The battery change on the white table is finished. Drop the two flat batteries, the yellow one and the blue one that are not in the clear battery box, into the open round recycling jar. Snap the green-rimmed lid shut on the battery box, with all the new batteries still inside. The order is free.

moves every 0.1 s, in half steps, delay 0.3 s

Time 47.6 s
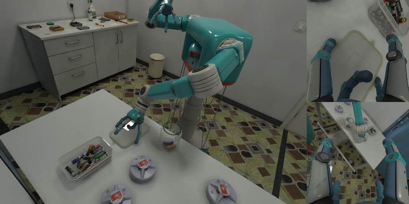C537 R519552506487564425408521533126t500427623i572500623m500572623r428500623e505568593 L486655389459579455446439442048t500578621i565500625m500517579r432500625e551567375

hold
L501498498500500500500
Lt500502499
hold
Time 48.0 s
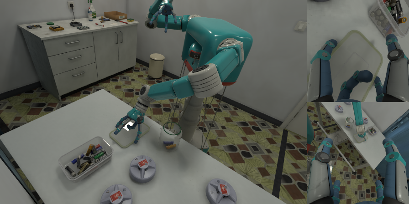C537 R519552506487564425408521533126t500427623i572500623m500572623r428500623e505568593 L486655389459579455446439442048t500578621i564500625m500517579r434500625e552567374

L502494501r509500502
L502474501
L498450499
L490426490501502498500
L482414475504502498500e520448491
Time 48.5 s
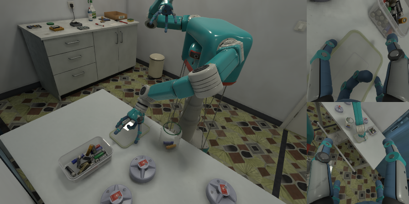C537 R519552506487564425408521533126t500427623i572500623m500572623r428500623e505568593 L486655389459579455446439442049t500580620i564500625m500517579r434500625e552567374

L467422458504504498500e516454493
L452438441505504497500e511470496
L443458431505504497500e497486503
L439472425504504498500e484494510
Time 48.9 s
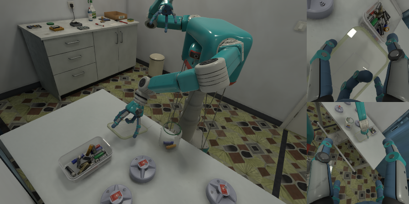C537 R519552506487564425408521533126t500427623i572500623m500572623r428500623e505568593 L483641386459580456445440442049t500580620i564500625m500517579r434500625e555559372

L436486426e475510516
L438496424
L439504425
L440500428
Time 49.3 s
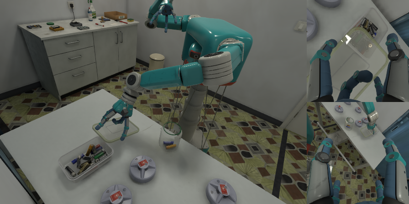C537 R519552506487564425408521533126t500427623i572500623m500572623r428500623e505568593 L471632372460582460442443442049t500580620i564500625m500517579r434500625e555554373

L452500441
L465500457
L483498476
L496498492
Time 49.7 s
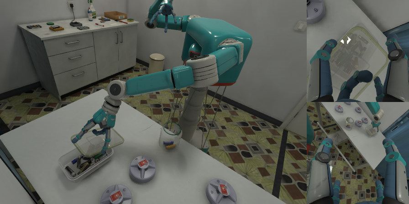C537 R519552506487565425408521533126t500427623i572500623m500572623r428500623e505568593 L456633356460582460442443442049t500580620i564500625m500517579r434500625e546561379

hold
hold
L500514487502500504500
L497530475502498507500
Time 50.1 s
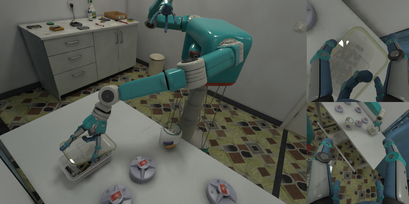C537 R519552506487564425408521533126t500427623i572500623m500572623r428500623e505568593 L451633350460582460442443442049t500580620i564500625m500517579r434500625e541566383

L498536480499496507500
L499530492497498507500
L498520499495500506500
L497510500495500503500
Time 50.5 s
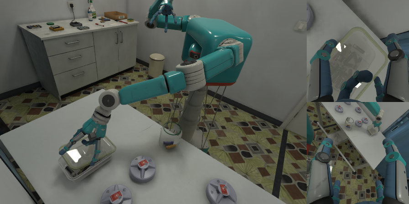C537 R519552506487564425408521533126t500427623i572500623m500572623r428500623e505568593 L451637347458582460444442441049t500580620i564500625m500517579r434500625e541569384

L497504500496500502500
L496500502496500502500
L494498501496500502500
L496498499496500502500
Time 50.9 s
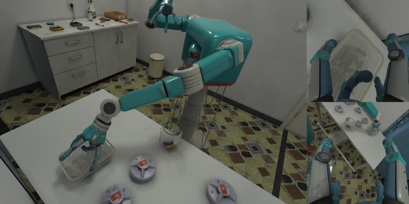C537 R519552506487564425408521533126t500427623i572500623m500572623r428500623e505568593 L450642346455579458447438442049t500580620i564500625m500517579r434500625e540573385

L500500500492498504500
L502502501489498504500
L502500501493500502500
hold
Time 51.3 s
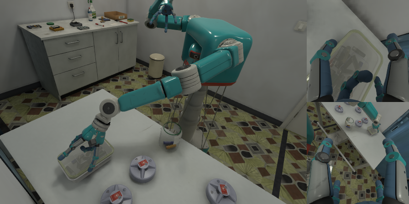C537 R519552506487564425408521533126t500427623i572500623m500572623r428500623e505568593 L449643346454577456447436444049t500580620i564500625m500517579r434500625e539574387

hold
hold
hold
hold
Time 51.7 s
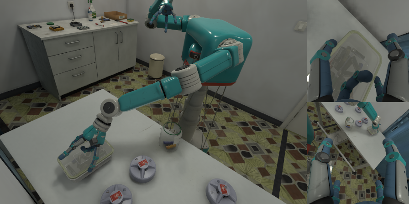C537 R519552506487564425408521533126t500427623i572500623m500572623r428500623e505568593 L449644346453574452449432447049t500580620i564500625m500517579r434500625e539574387

L502502501499500502500
L502508501497500503500
L502510501496500505500
L502512501496500505500
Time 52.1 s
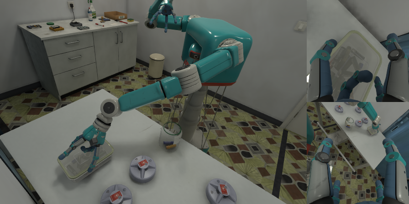C537 R519552506487564425408521533126t500427623i572500623m500572623r428500623e505568593 L449644346453574452449433447049t500580620i564500625m500517579r434500625e539574387

L503518500497500503500m500499500
L501522498496500502500m500498502
L501522498m500496504
Lm500495507
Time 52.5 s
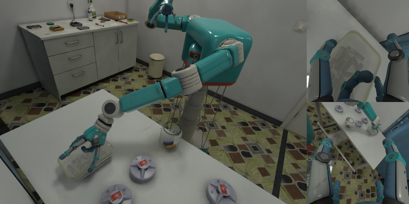C537 R520552506487564425408521533126t500427623i572500623m500572623r428500623e505568593 L449645346451571450451430449048t500580620i564500625m500518578r435500625e539575386

hold
L500520500500500500500
L501512498501500498500
L501504498504500495500
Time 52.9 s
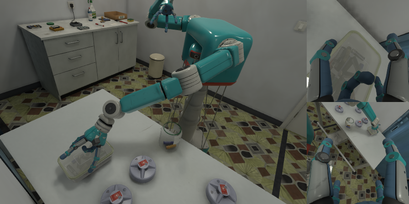C537 R520552506487564425408521533126t500427623i572500623m500572623r428500623e505568593 L449645346450570449451429449048t500580620i564500625m500519575r435500625e539575387

L501494498505500494500
L502488501505500497500m500500502
L502488501503500500500
L500488500500500500500m500502498
